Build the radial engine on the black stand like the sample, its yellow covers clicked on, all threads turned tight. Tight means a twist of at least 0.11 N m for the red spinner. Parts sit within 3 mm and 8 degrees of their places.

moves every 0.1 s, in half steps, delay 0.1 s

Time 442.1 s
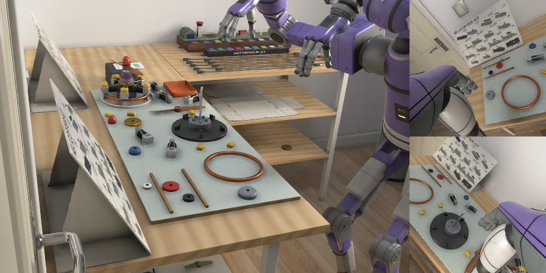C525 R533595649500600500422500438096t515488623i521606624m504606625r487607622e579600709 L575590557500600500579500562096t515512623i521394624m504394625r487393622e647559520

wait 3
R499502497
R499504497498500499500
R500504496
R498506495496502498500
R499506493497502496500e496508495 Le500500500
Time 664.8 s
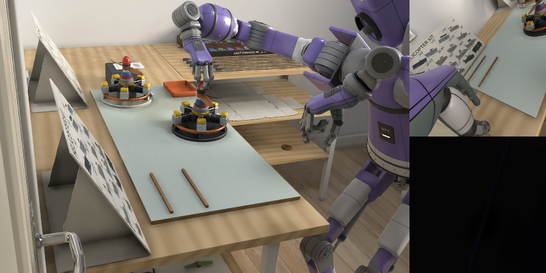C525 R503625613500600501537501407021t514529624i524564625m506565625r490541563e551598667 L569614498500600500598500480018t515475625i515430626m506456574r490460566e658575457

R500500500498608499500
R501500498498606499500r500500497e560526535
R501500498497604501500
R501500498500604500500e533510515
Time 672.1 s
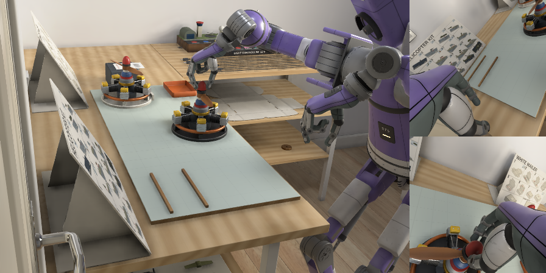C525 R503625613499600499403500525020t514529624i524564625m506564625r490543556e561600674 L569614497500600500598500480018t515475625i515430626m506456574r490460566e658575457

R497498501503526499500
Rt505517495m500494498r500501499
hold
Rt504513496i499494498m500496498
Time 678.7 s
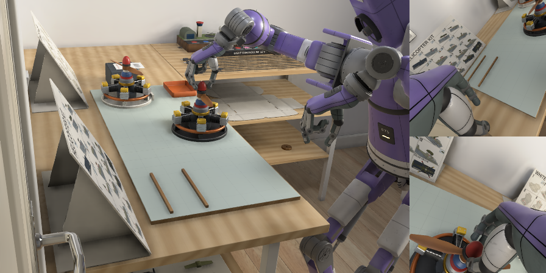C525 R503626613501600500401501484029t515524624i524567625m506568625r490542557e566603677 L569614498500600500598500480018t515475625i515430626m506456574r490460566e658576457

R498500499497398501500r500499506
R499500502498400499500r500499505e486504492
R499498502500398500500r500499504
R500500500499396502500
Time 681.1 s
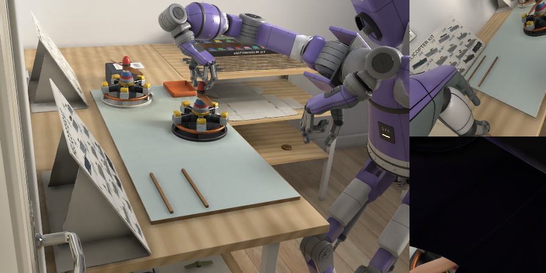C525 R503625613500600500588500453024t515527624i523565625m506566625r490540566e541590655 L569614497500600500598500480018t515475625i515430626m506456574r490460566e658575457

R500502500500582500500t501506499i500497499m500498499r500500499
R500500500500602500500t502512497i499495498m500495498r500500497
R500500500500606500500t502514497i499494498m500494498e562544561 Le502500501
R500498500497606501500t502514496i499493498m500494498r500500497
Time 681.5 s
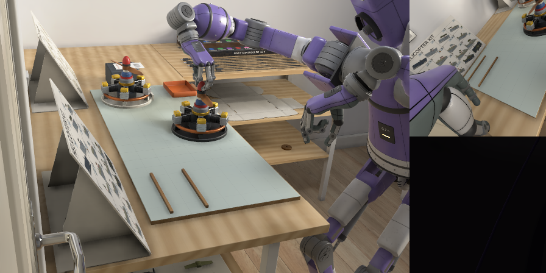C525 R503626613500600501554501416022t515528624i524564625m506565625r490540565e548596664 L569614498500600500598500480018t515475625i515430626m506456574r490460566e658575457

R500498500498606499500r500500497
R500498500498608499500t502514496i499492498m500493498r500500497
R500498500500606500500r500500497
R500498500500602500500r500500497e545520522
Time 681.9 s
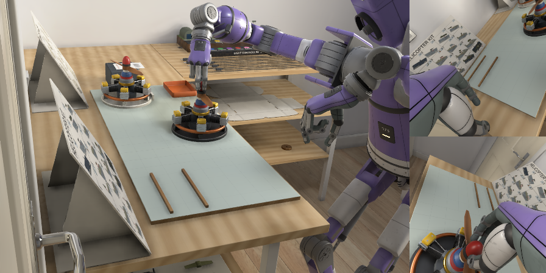C525 R503626613501600501479501402021t515529624i524564625m507565625r490540561e562603674 L569614498500600500598500480018t515475625i515430626m506456574r490460566e658575457

R500500500497604501500
R498500499497604501500r500501498
R500500500500604500500
R498500499500604500500e469484485
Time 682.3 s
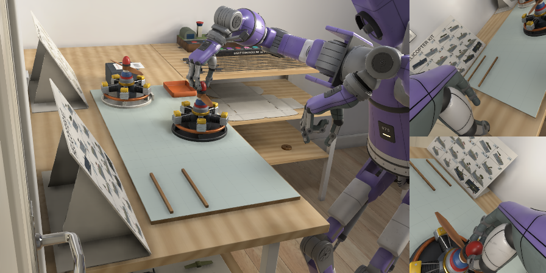C525 R503626613500600500417500444021t515529624i524564625m507564625r490540558e570605678 L569614498500600500598500480018t515475625i515430626m506456574r490460566e658574457

R498500499498606499500r500501499
R500498500498608499500
R499500502500600500500
R497498501502562501500t503515496r500501499
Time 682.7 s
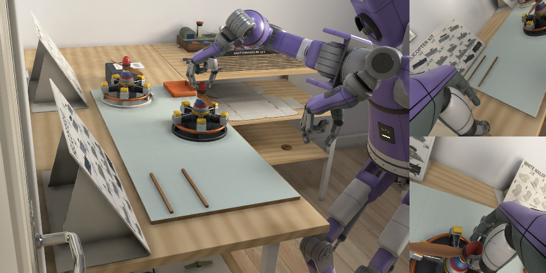C525 R503626613500600499402500518021t515528624i524564625m507564625r490542557e561600674 L569614497500600500598500480018t515475625i515430626m506456574r490460566e658575457

hold
R499500502501504498500
hold
Rt502512497i499495498m499496498
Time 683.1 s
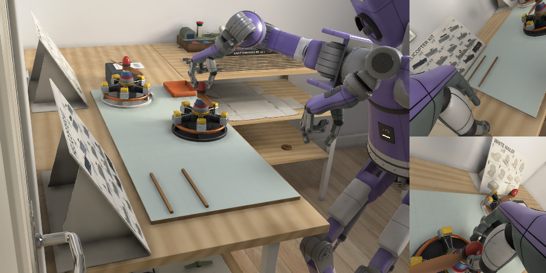C525 R503626613499600500410499544021t515528624i524563625m507564625r490543556e555598669 L569614498500600500598500480018t515475625i515430626m506456574r490460566e658575457

R500498500500496500500t500504499i500498499m500499499
R500498500500492500500t500499500i500501500m500501500
R500500500500484500500t500499500i500501500m501501500
R500500500500470500500t500498500i500502500m500502500
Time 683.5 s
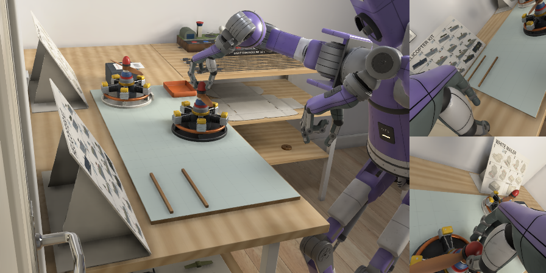C525 R503626613499600500409499541023t515527624i525564625m506565625r490543556e555598670 L569614497500600500598500480018t515475625i515430626m506456574r490460566e658575457

R500500500499442497500t500498500i500502500m500503500e544520528 Le500500500
R500500500499414497500t499497500i500503500m500503500
R500500500500400500500t500499500i500503500m500503500r500500501
R500500500499398502500r500499505e548524524
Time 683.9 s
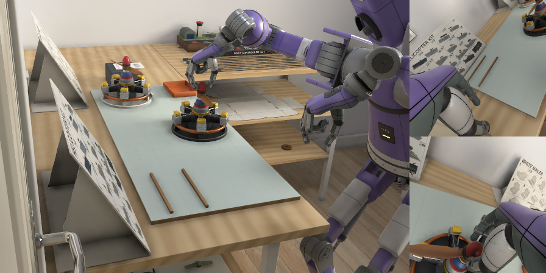C525 R503626613501600500400501502028t515524624i524567625m507568625r490543556e563601675 L569614497500600500598500480018t515475625i515430626m506456574r490460566e658575457

R499500502497398501500
R499500502498400499500i499501500r500499505
R499500502500398500500r500499505e482504490
R498500499499396502500r500499505
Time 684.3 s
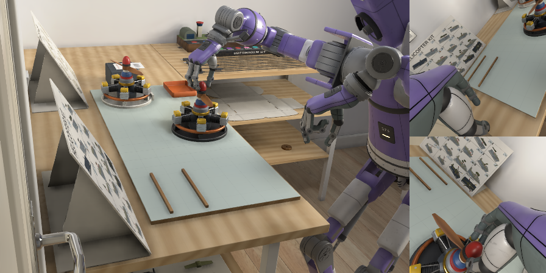C525 R503626613501600500425501434030t515524624i524569625m507569625r490541561e569604678 L569614497500600500598500480018t515475625i515430626m506456574r490460566e658575457

R498500499499398502500
R500502500500396500500
R503500499500396500500
R501500498500398500500
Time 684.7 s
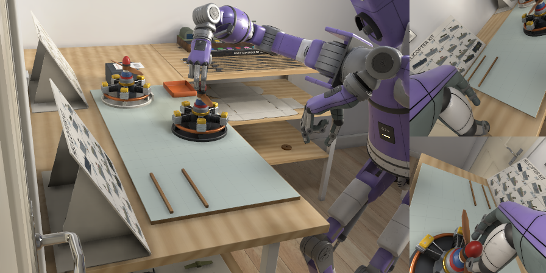C525 R503626613501600500491500400030t515524624i523569625m507569625r490540566e560602673 L569614497500600500598500480018t515475625i515430626m506456574r490460566e658575457

R500500500502396501500
R500500500502402501500
R500500500500426500500
R500500500500450500500
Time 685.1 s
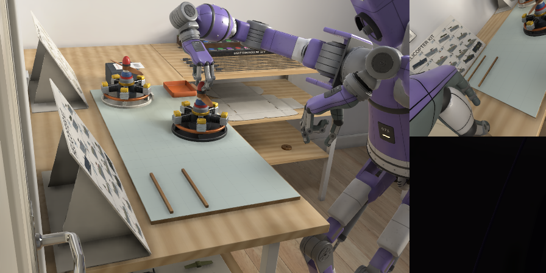C525 R503626613500600500560500420030t515524624i523569625m507569625r490540566e547596663 L569614497500600500598500480018t515475625i515430626m506456574r490460566e658575457

R500500500502464501500
R500500500502466501500e484486480 Le500502500
R500502500502466501500e490476481
R500500500500468500500e493466483
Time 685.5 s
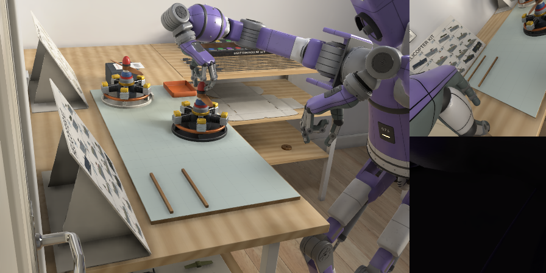C525 R503626613501600500582500443030t515524624i523569625m507569625r490540566e542594657 L569614497500600500598500480018t515475625i515430626m506456574r490460566e658575457

R500500500500482500500
hold
hold
hold
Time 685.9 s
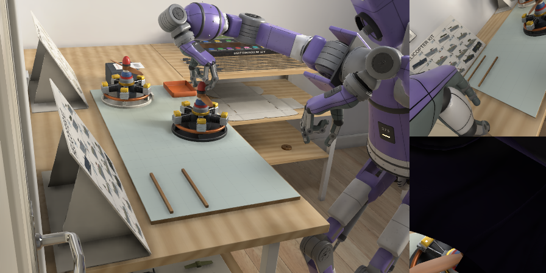C525 R503626613500600500590500456030t515524624i523569625m507569625r490540566e541589655 L569614498500600500598500480018t515475625i515430626m506456574r490460566e658575457

R500500500500502500500t500502500i500498500m500498500
R500500500500506500500t500505500i500496500m500495500
R500500500500508500500i500496500
R500500500500516500500t500504500i500496500m500495500
R500500500500548500500t500499500i500496500m499500500
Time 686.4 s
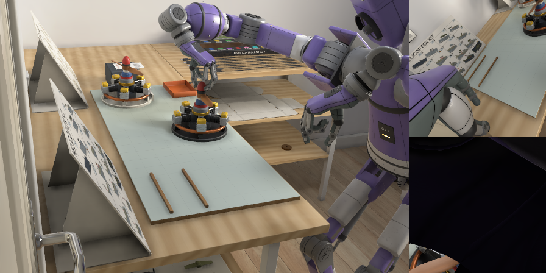C525 R503626613500600500588500453024t515527624i523566625m507566625r490540566e541590655 L569614497500600500598500480018t515475625i515430626m506456574r490460566e658575457

R500502500500582500500t500501500i500501500m500499500
R500502500500602500500t501507498i500498499m500497498r500500499
R499500502500604500500t502514497i499495499m500494498r500500497e561542559 Le502500501
R500498500498604499500t502516495i499492498m499492497
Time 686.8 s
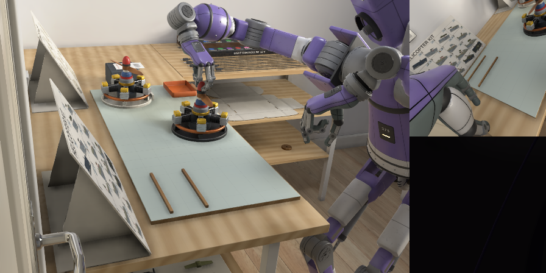C525 R503626613500600501553501415023t515527624i524565625m506565625r490540566e548596664 L569614498500600500598500480018t515475625i515430626m506456574r490460566e658575457

R502498501498606499500i499493498r500500497
R500498500499606502500t502515496i499492498r500500497
R500498500500604500500
R501498498498604499500r500500497e549516527
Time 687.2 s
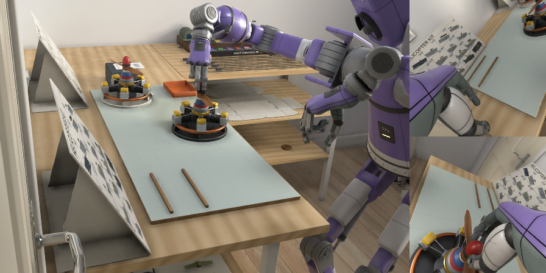C525 R503626613500600501479501402020t515529624i524564625m506564625r490541562e562603674 L569614498500600500598500480018t515475625i515430626m506456574r490460566e658575457

R501498498498604499500r500500497
R500498500500606500500e515500506
R500500500500604500500r500501498
R498500499497604501500
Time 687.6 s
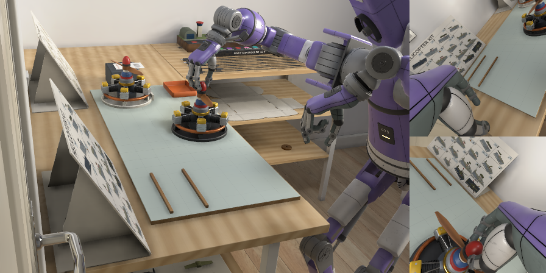C525 R503626613501600501417501444020t515529624i524564625m505564625r490541558e570604678 L569614497500600500598500480018t515475625i515430626m506456574r490460566e658575457

R498500499500606500500
R498498499500606500500r500501499
R498498499500600500500
R498498499500564500500
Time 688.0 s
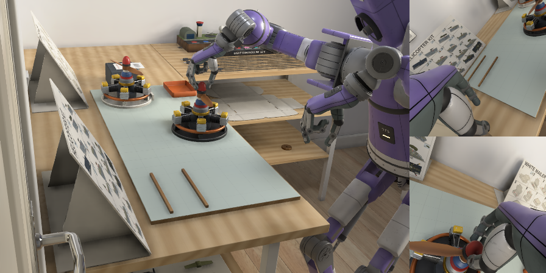C525 R503626613500600500401500517020t514529624i524564625m505564625r490542557e561600674 L569614497500600500598500480018t515475625i515430626m506456574r490460566e658575457

Rr499501499
hold
hold
R497498501501498498500t502512497i499495498m500495498
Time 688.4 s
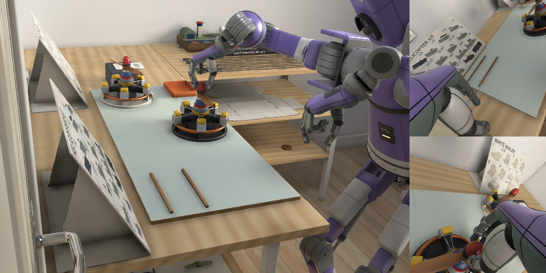C525 R503626613499600499410500543020t514528624i524564625m505564625r489543556e555598670 L569614498500600500598500480018t515475625i515430626m506456574r490460566e658575457

R497498501501492498500t501504499i500498499m500498499
R499498502500482500500t500499500i500501500m500501500
R500498500500470500500t500499500i500502500m500502500e521512516 Le500498500
R500500500501442498500t500499500i500503500m500503500
